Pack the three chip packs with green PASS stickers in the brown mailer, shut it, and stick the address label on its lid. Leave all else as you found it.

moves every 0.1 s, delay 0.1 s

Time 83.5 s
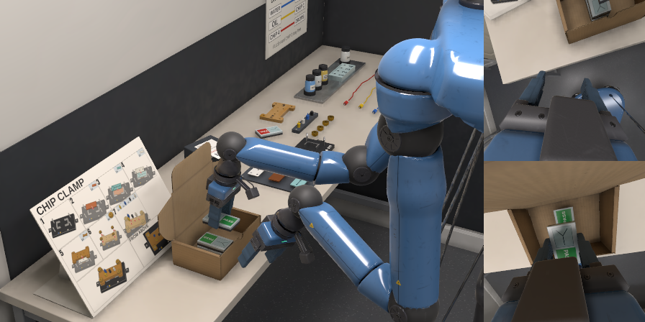C529 R480765644484598509549500587049e569716631 L503760594454585524578526556072e580732521

R500499501
hold
hold
hold
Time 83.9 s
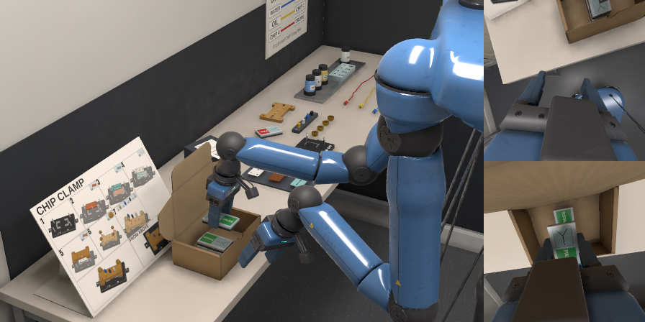C529 R480765644484598509549500587049e569716632 L503760594454585524578526556072e580732521

hold
R498506502
R496513505
R493522508
R491528510500499500500
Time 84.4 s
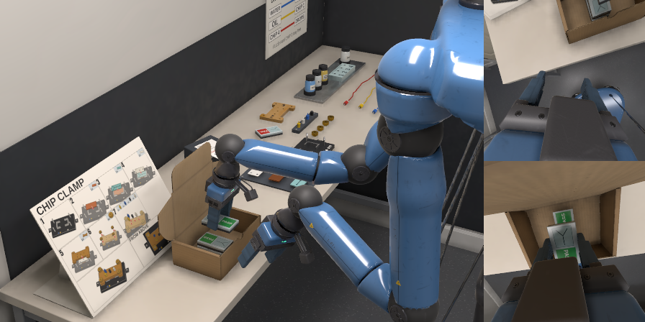C529 R479768645485598509549500587049e568716632 L503760594454585524578526556072e580732521

R494527508
R496521505
R499514502
R500507500
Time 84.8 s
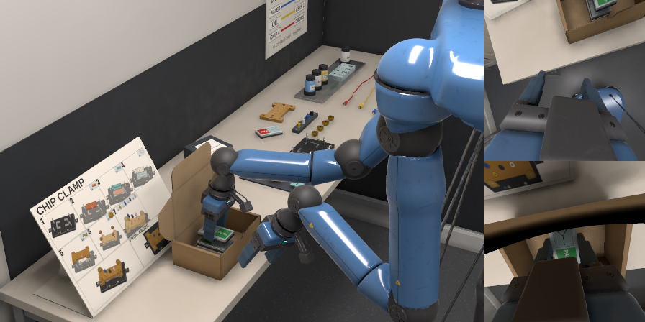C529 R476780648485598509548500588049e564713634 L503760594454585524578526556072e580732521

R500503499
hold
hold
hold
